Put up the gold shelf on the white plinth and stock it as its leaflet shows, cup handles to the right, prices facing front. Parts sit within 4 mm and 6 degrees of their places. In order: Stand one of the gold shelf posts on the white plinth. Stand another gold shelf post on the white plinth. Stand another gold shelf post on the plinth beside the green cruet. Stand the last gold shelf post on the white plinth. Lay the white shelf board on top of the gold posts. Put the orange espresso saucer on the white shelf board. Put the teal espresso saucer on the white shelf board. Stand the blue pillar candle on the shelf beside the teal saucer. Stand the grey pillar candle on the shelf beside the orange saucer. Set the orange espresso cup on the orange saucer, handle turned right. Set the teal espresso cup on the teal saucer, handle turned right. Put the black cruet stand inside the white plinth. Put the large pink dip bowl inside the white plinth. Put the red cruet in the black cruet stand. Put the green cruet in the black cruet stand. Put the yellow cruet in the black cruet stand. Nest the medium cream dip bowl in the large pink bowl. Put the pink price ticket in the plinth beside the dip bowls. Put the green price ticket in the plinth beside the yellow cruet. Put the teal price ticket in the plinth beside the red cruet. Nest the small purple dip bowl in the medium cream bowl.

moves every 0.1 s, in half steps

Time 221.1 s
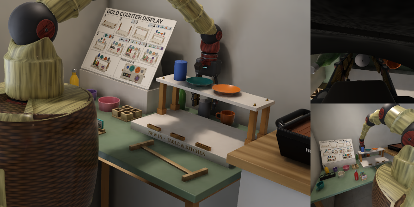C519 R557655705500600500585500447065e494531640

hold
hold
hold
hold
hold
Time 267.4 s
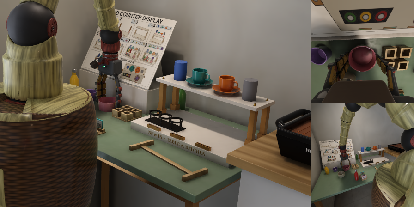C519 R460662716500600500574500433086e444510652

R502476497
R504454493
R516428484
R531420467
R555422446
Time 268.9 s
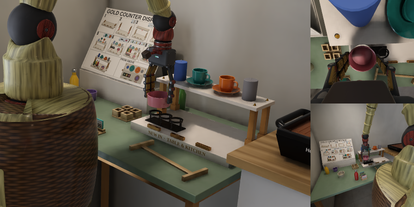C519 R513638665500600501574501433086e468487617

R599500403
R597500402
R599500403
R599500403
R596502403
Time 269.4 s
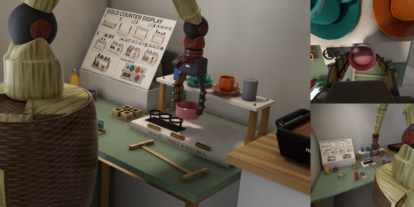C519 R536639643499600501574501433086e481488605

R594506407
R587512412
R572522429
R552532447
R529536471
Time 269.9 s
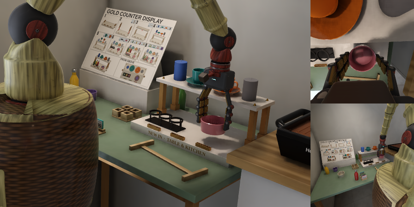C519 R558645622500600501574501433086e494495596

R513532487
R502518497
R498504499
hold
hold
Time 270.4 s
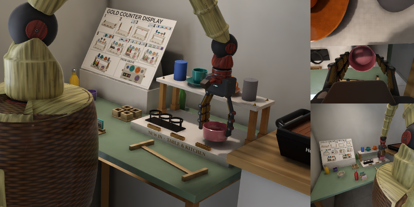C519 R559648621500600500574500433086e497498596

hold
hold
R497496501
R495496501
hold
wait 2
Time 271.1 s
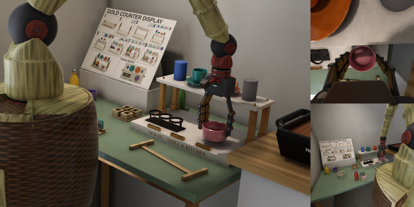C519 R558649622500600500574500433086e496498596

R498510499
R497524498
R495530497
R497522498
R497510498
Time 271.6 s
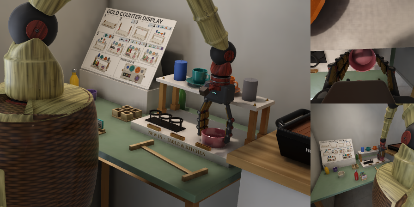C519 R558654622500600500574500433086e499502597

hold
hold
R497498501500500500517
hold
hold
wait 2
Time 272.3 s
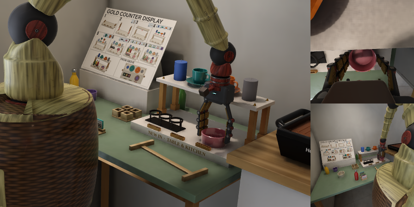C519 R558655622500600500574500433089e499502597

hold
hold
hold
hold
hold
R498474499
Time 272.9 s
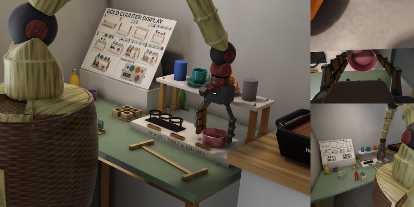C519 R558655622500600500574500433104e499502597

R496452500
R479436504
R453438512
R422442526
R394450535
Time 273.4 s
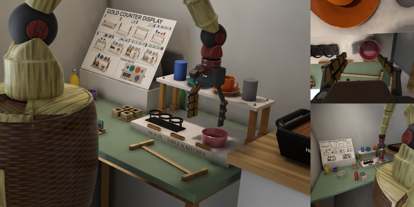C519 R547641625501600500574499433104e489491596

R374462540
R369468541
R366474542
R366474542
R364474543
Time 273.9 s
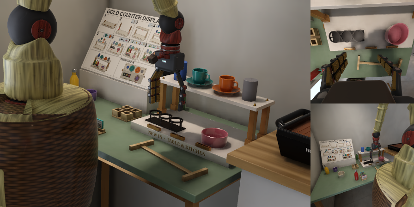C519 R514633636501600500574499433104e468479599

R364474543
R365474544
R366476542
R366476542
R365474544
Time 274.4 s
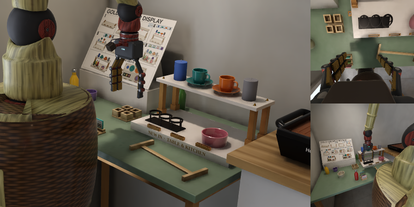C519 R480628647502600500574498433104e448471600

R365474544
R366476542
R370478540
R380480539
R400490532
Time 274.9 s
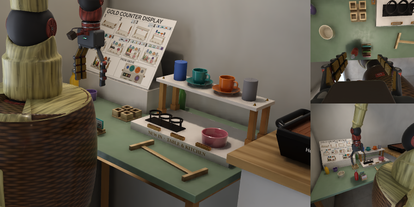C519 R447622657502600500574498433104e432467600

R425500525
R457512514
R481520505
R496514500
R500504500
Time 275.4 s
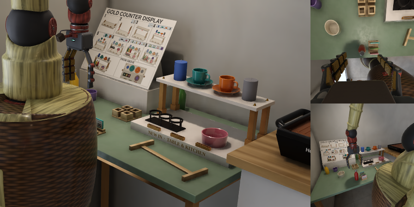C519 R439626660500600500574500433104e428469604

hold
hold
hold
hold
R505496496
hold
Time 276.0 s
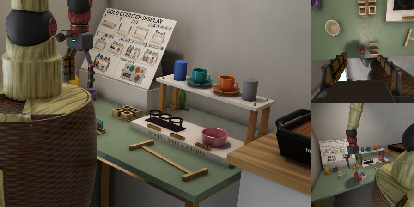C519 R439626660500600500574500433104e429469604

hold
R499498497
hold
R501502498500500500460
R501518498500500500460
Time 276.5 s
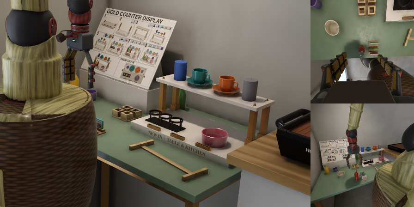C519 R439626660500600500574500433104e429469604

R500536496500500500460
R500548496
R501548498500500500460
R501542498502500501460
R499534497503500499460
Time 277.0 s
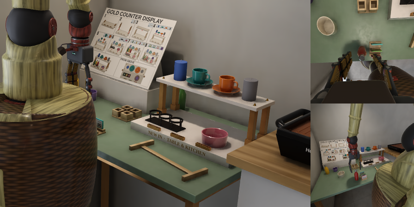C519 R439638660500600499574500433074e430475613

R500518496503500499464
hold
R501496498500500500500
R501496498
hold
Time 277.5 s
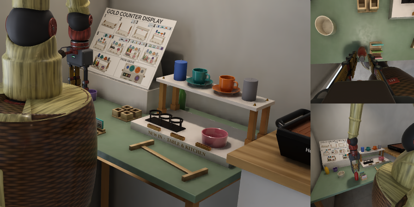C519 R439640660500600500574500433038e431477615

hold
R502496497500500500476
hold
hold
R499498497
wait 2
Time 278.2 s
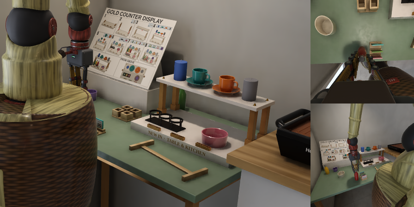C519 R439640660500600500574500433021e431477615

hold
hold
hold
hold
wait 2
R501476498
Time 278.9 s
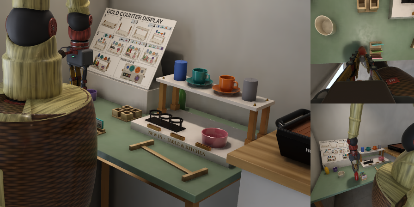C519 R439640660500600500574500433019e431477615

R505452499
R522432506
R543428509
R576434521
R603448530
